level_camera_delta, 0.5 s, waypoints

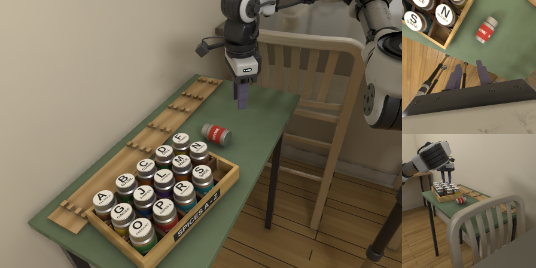R 69 398 630, 0 100 1, -16 -1 99, 34. Base. Camera 585, -4 62 78, 100 7 0

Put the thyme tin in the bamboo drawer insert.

R473512528501514488534 B500500500
